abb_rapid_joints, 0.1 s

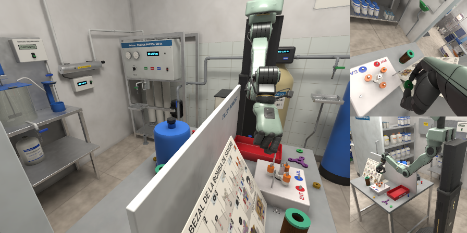R joints -9 38 81 1 -93 -15, 744 113 205, -14 -17 -98, 91 36 -19, 13, tips 22 34 129, 23 78 130, 8 53 78, -13 50 70. Torso joints 704. Base. Camera 1379 107 576, -80 -46 -38, -48 88 -5
MoveAbsJ [-8.6,38.0,81.2,1.0,-92.6,-15.3], vmax, fine, tool0;
g_MoveTo 12.7;
Set_thumb [22.3,33.6,128.5];
Set_index [23.3,77.9,129.9];
Set_middle [8.1,53.0,78.1];
Set_ring [-13.5,50.3,69.8];
Set_torso [704.3];
Set_base [0.0,0.0,0.0];

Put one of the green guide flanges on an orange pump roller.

MoveAbsJ [-9.2,30.5,85.8,4.7,-84.5,-13.6], vmax, fine, tool0;
g_MoveTo 0.0;
Set_thumb [22.3,36.6,127.4];
Set_index [23.3,74.4,128.7];
Set_middle [8.1,53.1,78.1];
Set_ring [-13.5,50.3,69.7];
Set_base [0.0,-0.2,0.0];
